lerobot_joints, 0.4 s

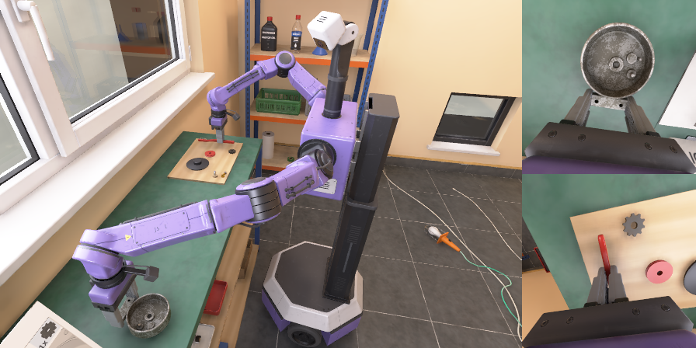R joints 127 23 45 89 -30 -80 61, 545 -139 860, 0 -1 -100, -11 99 -1, 8. L joints 139 69 17 48 -30 -98 3, 429 719 859, 1 -1 -100, -12 99 -1, 57. Torso joints 619. Base. Camera 19 1017 1528, 22 -79 -57, -96 -28 2
{"right_j1.pos": 126.5, "right_j2.pos": 23.3, "right_j3.pos": 45.3, "right_j4.pos": 88.8, "right_j5.pos": -30.5, "right_j6.pos": -79.9, "right_j7.pos": 60.6, "right_grip.pos": 9, "left_j1.pos": 139.3, "left_j2.pos": 69.3, "left_j3.pos": 16.7, "left_j4.pos": 48.3, "left_j5.pos": -30.4, "left_j6.pos": -98.5, "left_j7.pos": 3.2, "left_grip.pos": 61, "t1.pos": 619.2, "forward.pos": 0.0, "left.pos": 0.0, "turn_left.pos": 0.0}

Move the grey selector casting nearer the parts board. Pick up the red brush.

{"right_j1.pos": 127.9, "right_j2.pos": 23.3, "right_j3.pos": 45.5, "right_j4.pos": 88.5, "right_j5.pos": -28.8, "right_j6.pos": -81.5, "right_j7.pos": 60.7, "right_grip.pos": 0, "left_j1.pos": 141.3, "left_j2.pos": 68.7, "left_j3.pos": 16.1, "left_j4.pos": 48.0, "left_j5.pos": -29.7, "left_j6.pos": -101.0, "left_j7.pos": 4.4, "left_grip.pos": 50, "t1.pos": 619.3, "forward.pos": 0.0, "left.pos": 0.0, "turn_left.pos": 0.0}
